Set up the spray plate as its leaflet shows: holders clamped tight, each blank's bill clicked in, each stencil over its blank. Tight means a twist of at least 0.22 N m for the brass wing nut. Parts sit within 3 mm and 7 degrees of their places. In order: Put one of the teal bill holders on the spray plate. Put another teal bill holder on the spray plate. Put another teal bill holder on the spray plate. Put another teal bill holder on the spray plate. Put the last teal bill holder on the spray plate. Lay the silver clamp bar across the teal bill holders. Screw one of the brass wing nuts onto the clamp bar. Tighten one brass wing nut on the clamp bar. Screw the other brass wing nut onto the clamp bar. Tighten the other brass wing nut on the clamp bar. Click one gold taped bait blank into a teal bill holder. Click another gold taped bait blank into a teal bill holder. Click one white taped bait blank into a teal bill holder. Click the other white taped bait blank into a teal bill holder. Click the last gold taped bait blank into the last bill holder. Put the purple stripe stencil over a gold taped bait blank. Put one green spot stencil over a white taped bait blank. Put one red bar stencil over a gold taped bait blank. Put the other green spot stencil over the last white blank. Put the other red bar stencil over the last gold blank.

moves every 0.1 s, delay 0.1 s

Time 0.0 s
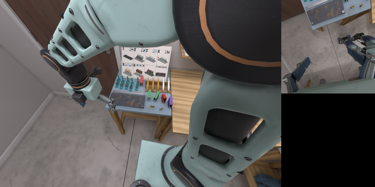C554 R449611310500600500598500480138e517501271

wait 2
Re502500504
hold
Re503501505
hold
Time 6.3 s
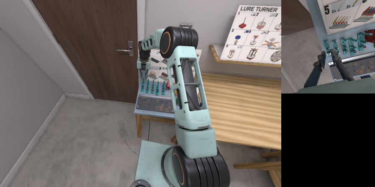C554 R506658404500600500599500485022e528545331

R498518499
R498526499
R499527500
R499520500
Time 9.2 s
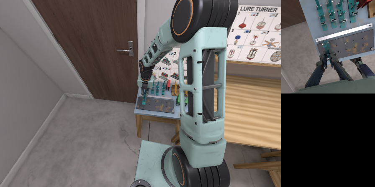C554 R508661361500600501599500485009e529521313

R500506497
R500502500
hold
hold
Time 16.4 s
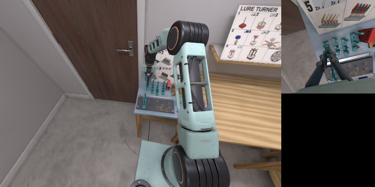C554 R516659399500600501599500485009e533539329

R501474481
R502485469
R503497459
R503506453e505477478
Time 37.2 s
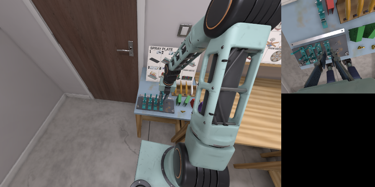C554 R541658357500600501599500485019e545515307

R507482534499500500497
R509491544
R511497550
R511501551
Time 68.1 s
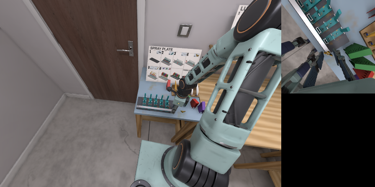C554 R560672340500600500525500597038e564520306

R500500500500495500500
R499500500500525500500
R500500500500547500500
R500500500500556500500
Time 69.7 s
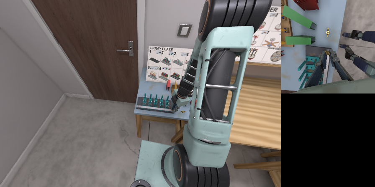C554 R560672340500600500504500400013e541520313

R500500500500511500500
hold
hold
R500500500500505500526
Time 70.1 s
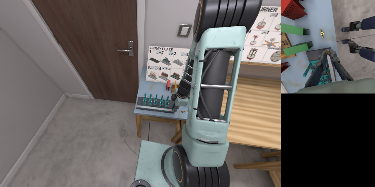C554 R560672340500600500494500400013e540521313

hold
R500500500500482500500
R500500500500456500500
R500500500500443500500
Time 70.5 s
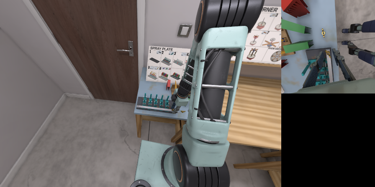C554 R560672340500600500521500402039e542520313

R500500500500441500500
R500500500500441500500
R500500500500441500500
R500500500500441500500
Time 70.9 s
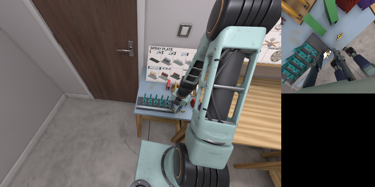C554 R560672340500600499584499446039e547520311

R500500500500442500500
R500500500500442501500
R500500500500442501500
R500500500500441500500
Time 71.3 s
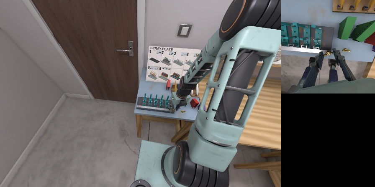C554 R560672340500600500591500542039e557520309

R500500500500441500500
R500500500500441500500
R501500500500446500461
R500500500500468501500
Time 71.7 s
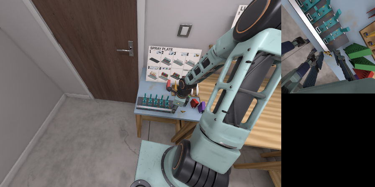C554 R560672340501600500525500597039e564520307

R499500500500496501500
R500500500500525500500
R500500500500546499500
R500500500500555499500
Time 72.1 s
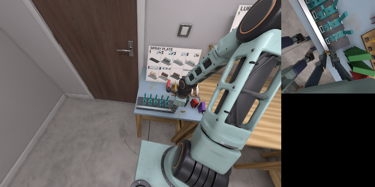C554 R560672340500600500542500591014e564521307

R500500500500557500500
R500500500500557500500
R500500500500557500500
R500500500500556500500
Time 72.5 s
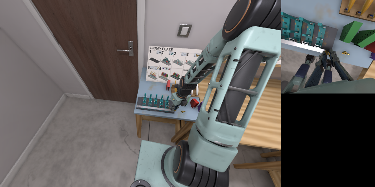C554 R560672340500600500599500517013e555520309

R500500500499556500500
R500500499499556500500
R500500499500556500500
R500500499500556500500
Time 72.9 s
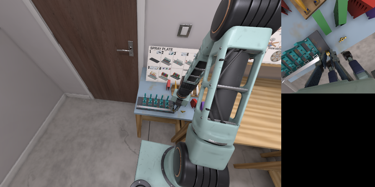C554 R560672340500600500577500436013e548520311

R499500500500556500500
R499500500499556500500
R499500500499553500526
R499500500500538500500
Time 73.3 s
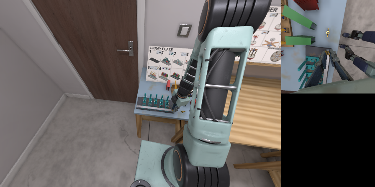C554 R560672340500600499513499401013e543520313

R500500500500517500500
R501500500500484499500
R500500500500455499500
R500500500500443500500
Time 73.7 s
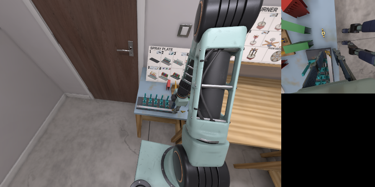C554 R560672340500600499520499402039e542520313

R501500500500440501500
R500500500500440501500
R500500500500441500500
R500500500500442500500
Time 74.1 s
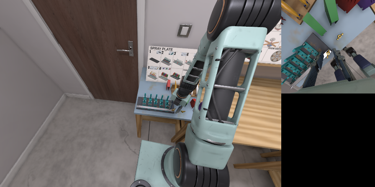C554 R560672340500600499590499456039e549520311

R500500500500441500500
R500500500500441500500
R500500500500441501500
R500500500500441501500
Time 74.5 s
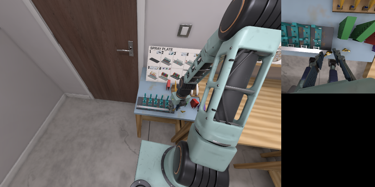C554 R560672340501600500594499533039e554520310

R500500500500442500500
R500500500500442500500
R500500500500446500461
R501500500501468501500
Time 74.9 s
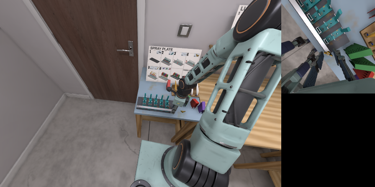C554 R560672340501600500534500594039e563520307

R500500500500496500500
R499500500500525500500
R499500500500547500500
R500500500500555500500
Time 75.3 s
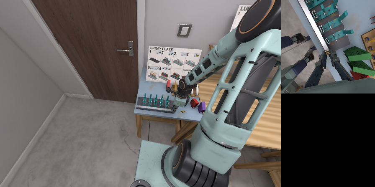C554 R560672340500600500542500591014e564521307

R500500500500557500500
R500500500500557500500
R500500500500556500500
R500500500500556500500
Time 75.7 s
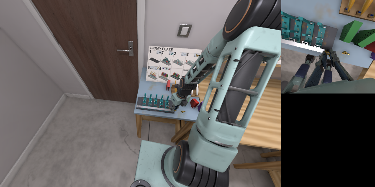C554 R560672340500600500599500517013e555520309

R500500500499556500500
R500500500499556500500
R500500500500557499500
R500500500500556499500
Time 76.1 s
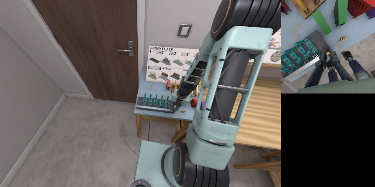C554 R560672340500600500577500436013e548520311

R500500500500556500500
R500500500499556500500
R500500500499553500526
R500500500500538499500
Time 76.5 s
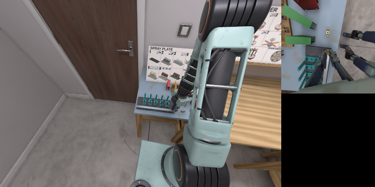C554 R560672340499600500504500400016e541521313

R500501500500517499500
R500501500500484500500
R500500500500455500500
R500499500500442500500
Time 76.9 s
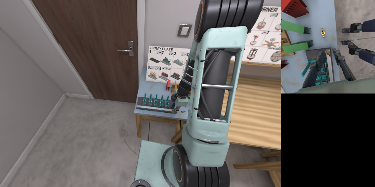C554 R560672340500600500520500402039e542520313

R500500500500440500500
R500500500500441500500
R500500500500442500500
R500500500500441500500
